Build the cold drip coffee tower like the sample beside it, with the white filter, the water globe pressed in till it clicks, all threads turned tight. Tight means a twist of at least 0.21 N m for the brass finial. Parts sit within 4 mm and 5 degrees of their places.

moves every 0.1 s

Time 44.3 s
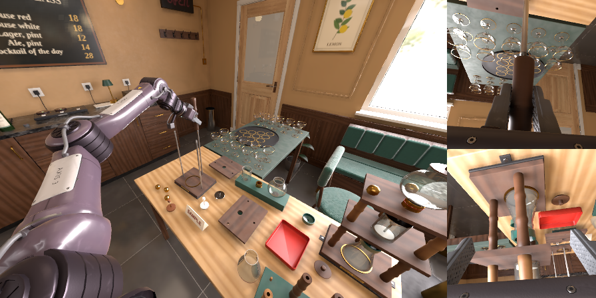C533 R658625284453570554424500435110e628553201 L466579435541570559418499558022e418546324 E530533

L500503499
L500498499
L500496499
L499495498
hold
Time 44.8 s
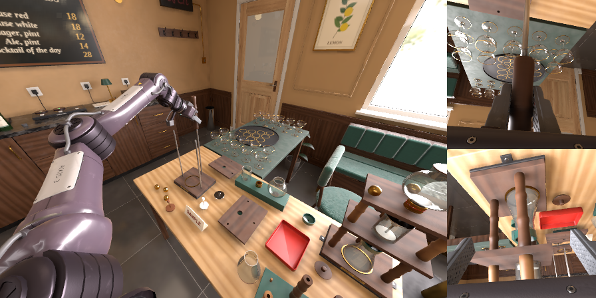C533 R657624283453570554424500435110e628552199 L466578434540572556419500558022e420544323 E530533

hold
hold
hold
hold
L500499499
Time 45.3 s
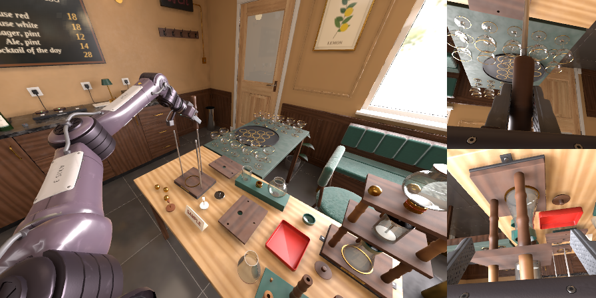C533 R657624283453570554424500435110e628552199 L466578434540572556419500558022e420544323 E530533

hold
L501499499
L501500500
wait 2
L500499498
hold
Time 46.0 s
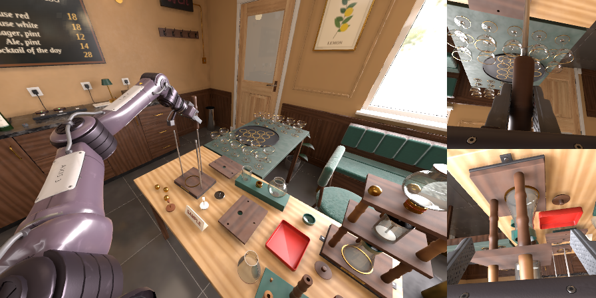C533 R657624283453570554424500435110e628552199 L466578434540572557419500558022e421544324 E530533

hold
hold
L500501498
L500503498
L499504498
L499505499
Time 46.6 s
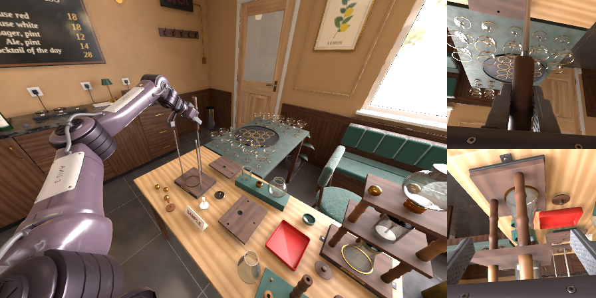C533 R657624283453570554424500435110e628552199 L466579434541572557419500558022e420545323 E530533

L499506499
L499507498
L499506498
L499506498
L499506498
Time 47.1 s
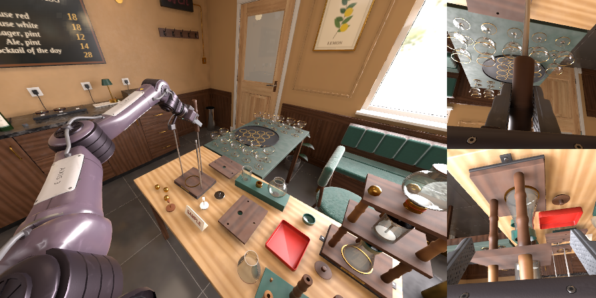C533 R657624284453570554424500435110e628552199 L466582434541571557419500558022e419547323 E530533

hold
hold
hold
L499503497
L500501496
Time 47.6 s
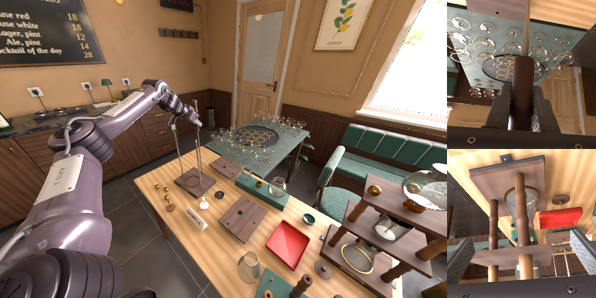C533 R657625284453570554424499435110e628552199 L466582434541571557418500558022e418547323 E530533

L501500497
L501500498
L501501500
L500501501
L498501500
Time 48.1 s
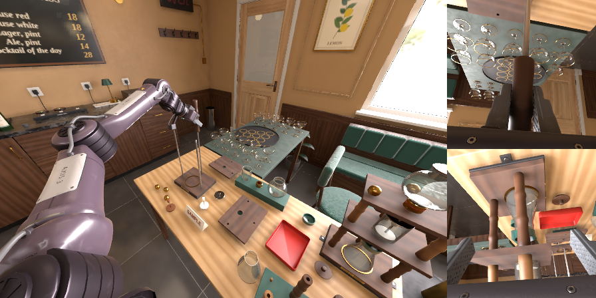C533 R657624284453570554424500435110e628552199 L466583435540572556419500558022e420546324 E530533

L496500499
L496499497
L497499496
L499500496
L500500496
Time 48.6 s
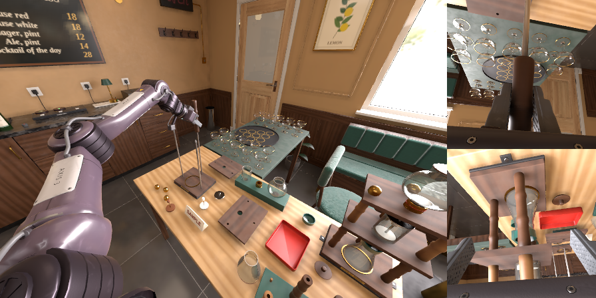C533 R657624283453570553424500435110e628552199 L466583434541571557419500558022e418547323 E530533

L500501497
L499501498
L499501498
hold
hold
hold
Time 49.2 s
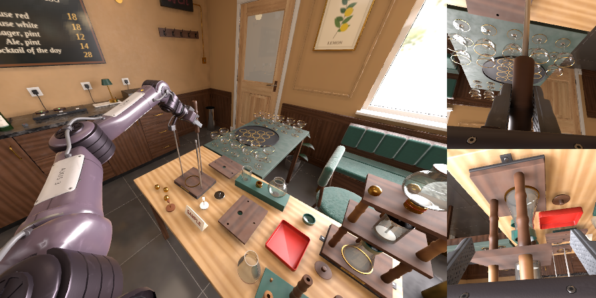C533 R657624283453570554424500435110e628552199 L466583434541572557419500558022e418547323 E530533

L499505498
L499511498
L499520498
L499528498e498508500
L499534498e498509500
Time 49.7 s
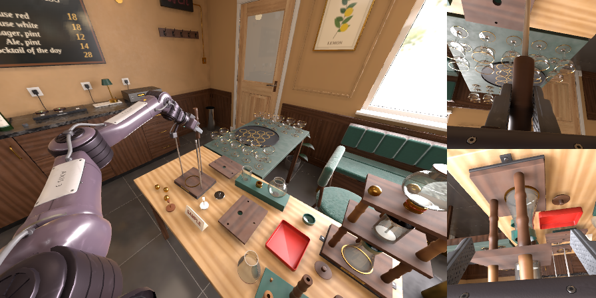C533 R657624283453570554424500435110e628552199 L466594434541572557419500558022e416550322 E530533

L499535498e500510501
L499536498
L499536498
L499536498
L499536498
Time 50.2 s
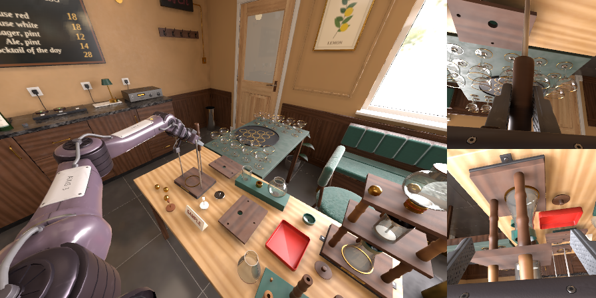C533 R657624283453570554424500435110e628552199 L466612434541572557419500558022e415557322 E530533

L499536498
L499536498
L499536498
L498536498
L498536498
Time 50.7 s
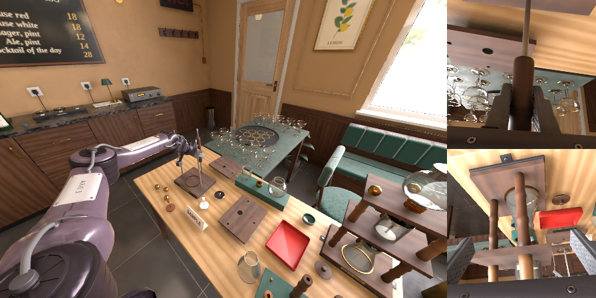C533 R657624283453570554424500435110e628552199 L466633434541572557419500558022e417564323 E530533

L498536498e513513506
L499535498e515513506
L499534498e516515505
L499532498
L498527498
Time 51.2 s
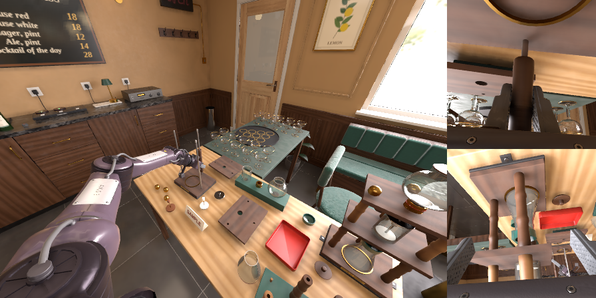C533 R657624283453570554424500435110e628552199 L466655434541572557419500558022e423572325 E530533

L498519498
L499513498
L499509498
L499507498
hold
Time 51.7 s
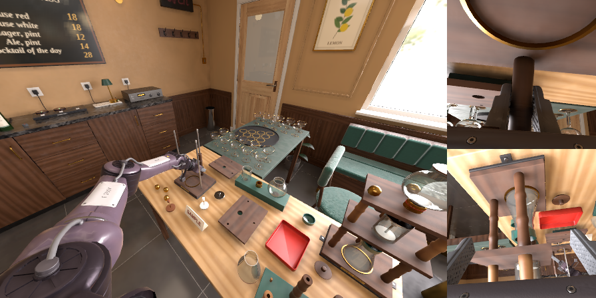C533 R657624283453570554424500435110e628552199 L466661434541571557419500558022e426577326 E530533

L498503498
hold
hold
L498503498500500501518
hold
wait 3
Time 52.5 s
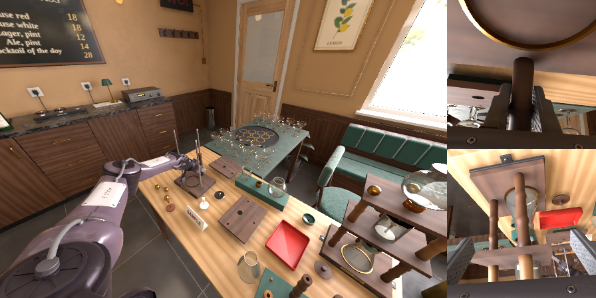C533 R657625284453570554424500435110e628552199 L465661434540572557419500558031e426577326 E530533

L500499500500500500500
hold
hold
L499496497
L496492494
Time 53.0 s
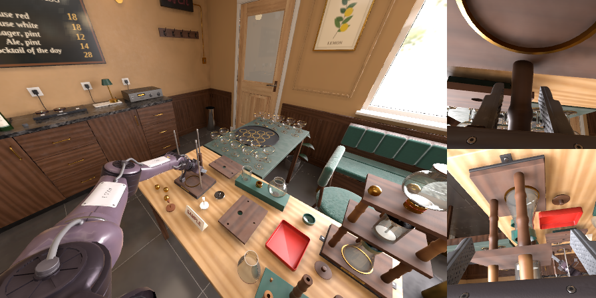C533 R657624283453570554424500435110e628552199 L466661434540572557419500558040e426577326 E530533

L493487490
L489483487
L488480483
L487479480500502500500
L485482473500505499500
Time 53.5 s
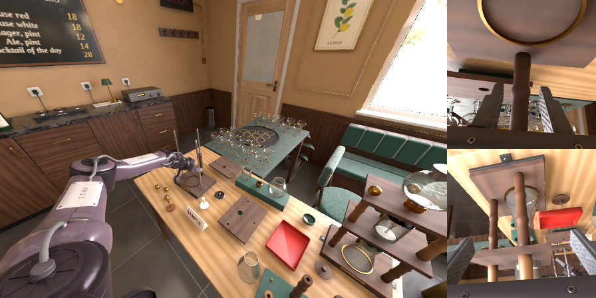C533 R657624283453570554424500435110e628552199 L461653427540572557419500558040e413570319 E530533

L482486465501509499500
L483490458502513499500
L488493454502516498500
L497495454501517498500
L507497458500517499500
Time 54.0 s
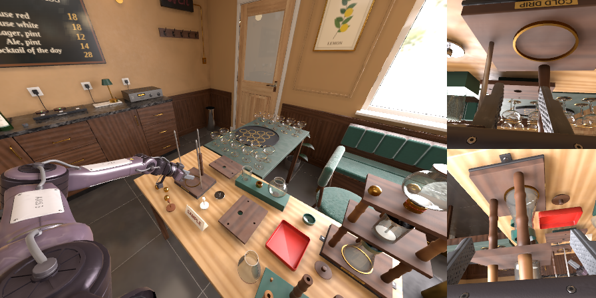C533 R657624284453570554424500435110e629552200 L454647403555569547436499577040e396564305 E530533

L519497461500517499500
L530496461499517500500
L537496461499517500500
L541496463500517500500
L542497464500517500500
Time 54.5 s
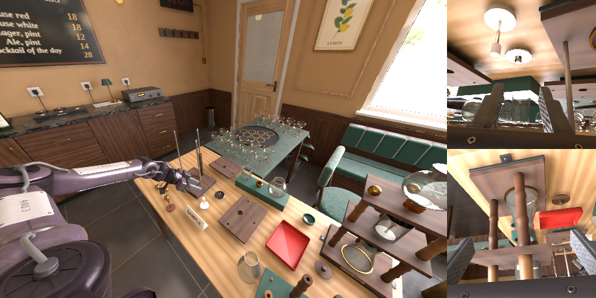C533 R657624284453570554424500435110e628552200 L471645383567570526464500593040e394562302 E530533

L542497464500517500500
L540497463499517500500
L540497462499518500500e511502515
L539497462500518500500e513501516
L539496463500518500500
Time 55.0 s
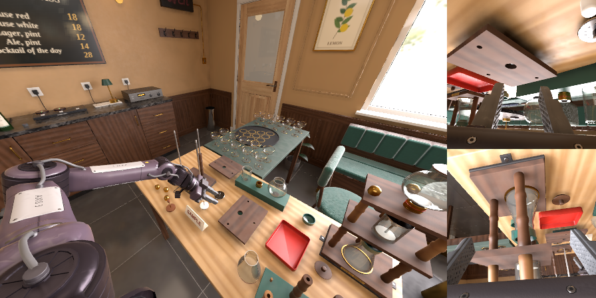C533 R657624284453570554424500435110e628552200 L495644363572570503497500600040e398563308 E530533

L538497462500518500500
L539497463500518500500
L539497463500518500500
L539497464500517500500
L539498464500517500500e533503524
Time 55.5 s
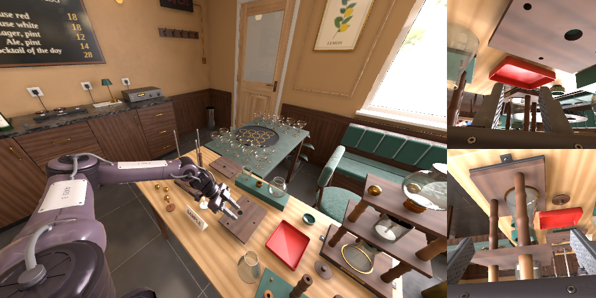C533 R657624284453570554424500435110e628552199 L515643345569570480528500596040e409566318 E530533

L538498464500517500500e535502522
L537499463500517500500e538503521
L536501462499517500500e541504519
L534502461500518500500
L531504459500518500500
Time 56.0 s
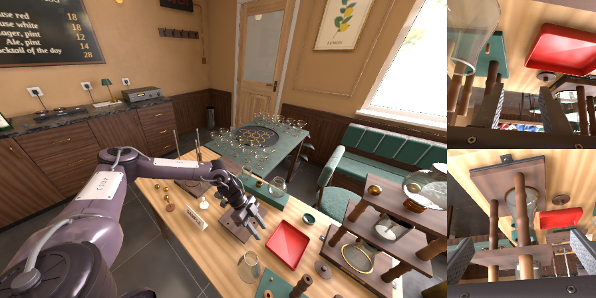C533 R657624284453570554424500435110e628552199 L538643322556570457561500579040e430567329 E530533

L528507458500518500500
L524511458500517500500
L520512461501515500500
L517513466501513500500
L512513472500510500500e532505499
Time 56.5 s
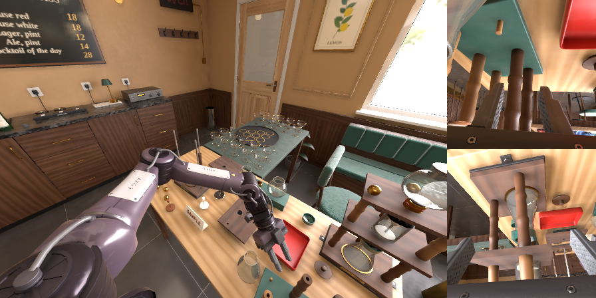C533 R657624284453570554424500435110e628552199 L552649300540571442582500557040e453571333 E530533

L509513477500506500500e525505498
L507511483500503500500
L504509489500502500500
L501505494
hold
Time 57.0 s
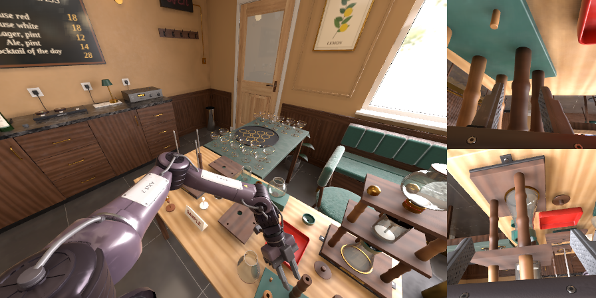C533 R657625284453570554424500435110e628552199 L556655292535571439586501551040e461574332 E530533

hold
L499499500
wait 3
L498500501
hold
L498499500
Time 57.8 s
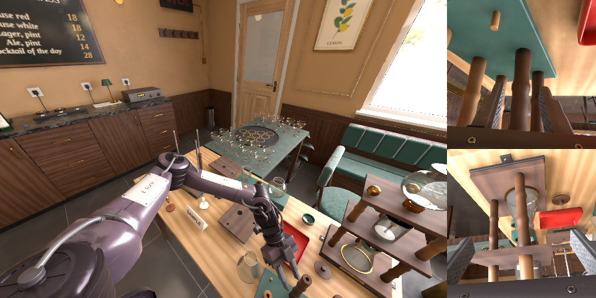C533 R657625284453570554424500435110e628552199 L556656292535571439586501551040e461574332 E530533

hold
hold
L501502497
L503506493500500499500
L504510489
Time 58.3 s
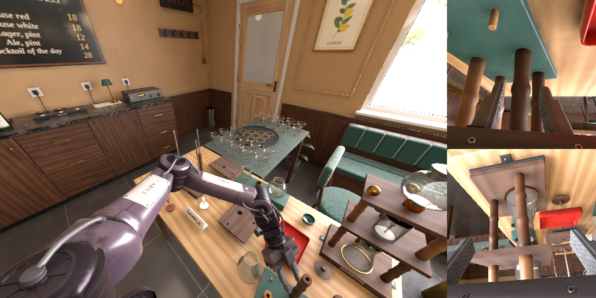C533 R657625284453570554424500435110e628552199 L557657290536571439586500551040e462575332 E530533

L506512488
L506511489
L503509491
L502507493
L501505495
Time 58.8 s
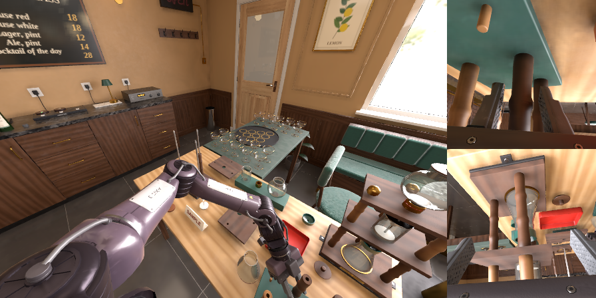C533 R657625284453570554424500435110e628552199 L560663286536571439586500551040e466580331 E530533

L500502497
hold
hold
L499499500501500500460
hold
hold
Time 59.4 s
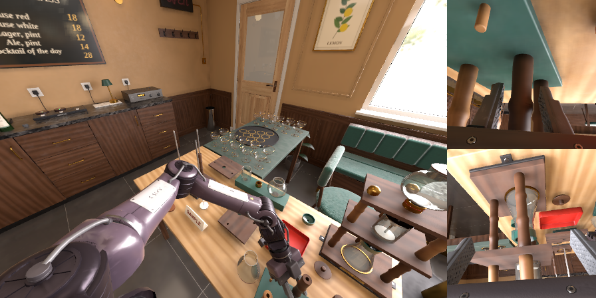C533 R657625284453570554424500435110e628552199 L560663285536571440586500551040e466580330 E530533

hold
hold
hold
hold
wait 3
L499494499
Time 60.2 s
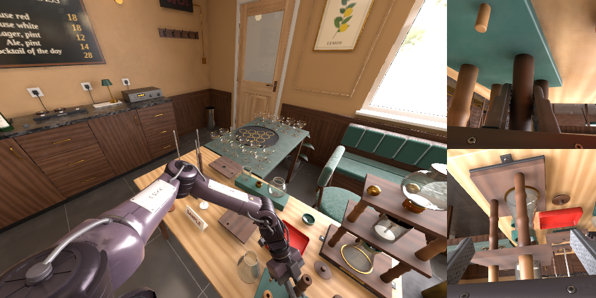C533 R657625284453570554424500435110e628552199 L560663285536571440586500551022e466580330 E530533

L499488499
L499483500
L498480500
L495476504499499500500
L491472509499497500500e484485505
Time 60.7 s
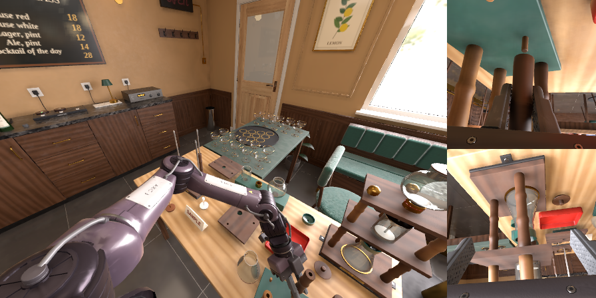C533 R657625284453570554424500435110e628552199 L560655285536571440586500551022e463576332 E530533

L484469519500494500500e474482506
L478468527500492500500e464483504
L474469533500491500500e460485501
L473470536500490500500e458486497
L472471536499489500500e460486496
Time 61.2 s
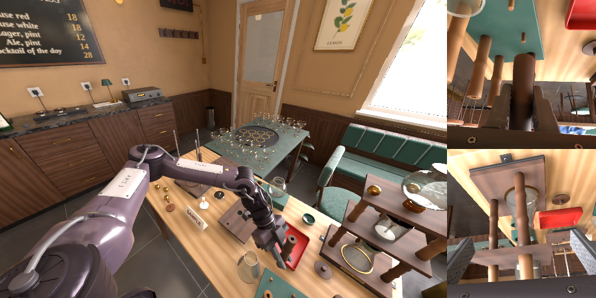C533 R657624284453570554424500435110e628552199 L548637301546571447576500565022e443567333 E530533

L472472536499489500500e462486493
L472472536500489500500e464486490
L471472536500489500500
L471472537500489500500
L471472538500489500500
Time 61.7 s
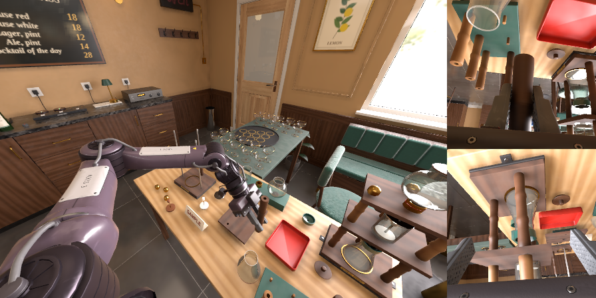C533 R657625284453570554424500435110e628552199 L532621322556571458560500580022e421560326 E530533

L472473538500489500500
L471473538500489500500
L471473538500489500500
L471473538500489500500
L471473537500489500500
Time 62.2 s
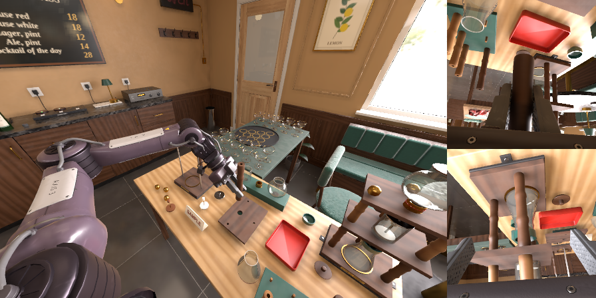C533 R657624284453570554424500435110e628552199 L516606343564571471541500591022e409556318 E530533

L471473538500489500500
L471473537500489500500
L471473538501488500500
L471474538501488500500e500491498
L471474538500489500500e502488501
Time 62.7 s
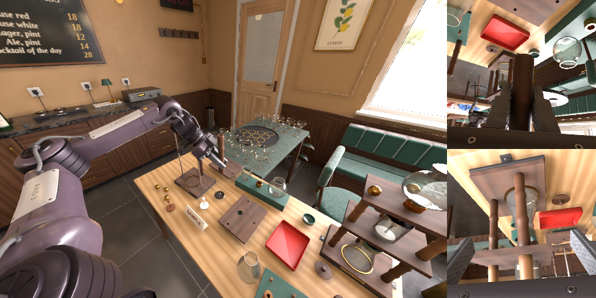C533 R657624284453570554424500435110e628552199 L502593363569571485522500598022e405553315 E530533

L470473538500489500500e506490504
L470474538500489500500e508488505
L471475538500488501500e510482505
L471475538500488501500e512478505
L472477536501489500500e514476505
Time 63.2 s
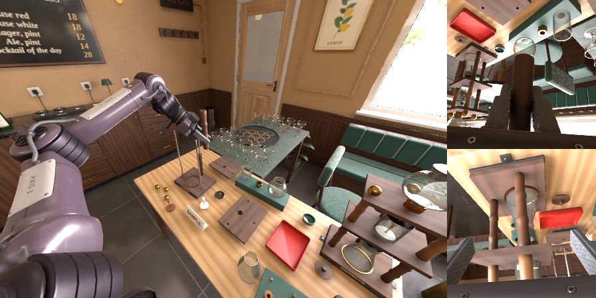C533 R657624284453570554424500435110e628552199 L485578384571571500500500600022e409545316 E530533

L474479533501490500500e515475504
L478485528500491500500e515477503
L482492523501493500500e513483503
L486502516501495501500
L491510509500497501500
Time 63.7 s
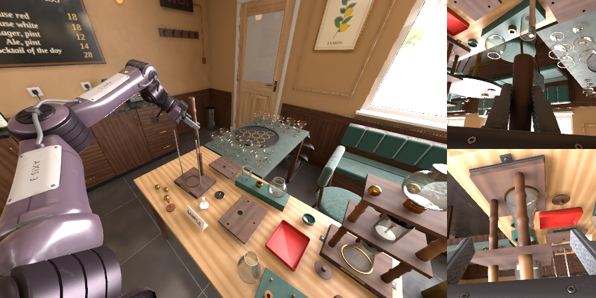C533 R657624284453570554424500435110e628552199 L472570400570570512484500599022e414535317 E530533

L496513504500498500500
L499510501
L499505498
L500501498
hold
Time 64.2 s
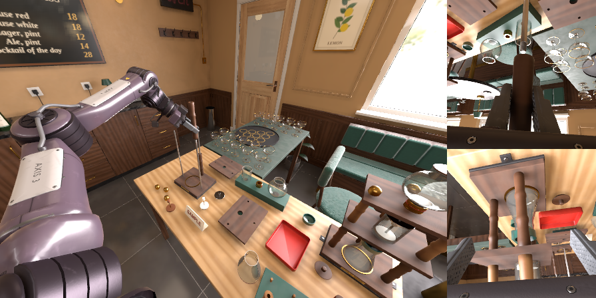C533 R657624283453570554424500435110e628552199 L471576402569571513481500598022e413538317 E530533

hold
hold
hold
L499499498
L500500497
hold
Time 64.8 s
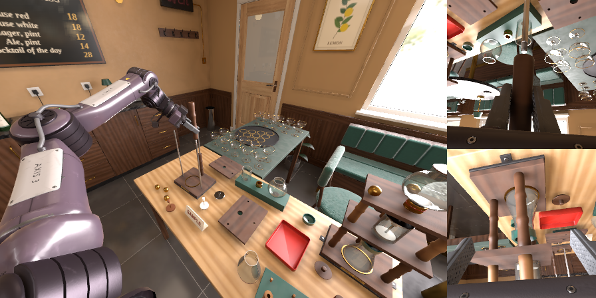C533 R657624283453570554424500435110e628552199 L471576402569571513481500598022e413538317 E530533

hold
L499499499
hold
L500500499
L500502499
L500504499
L499505499
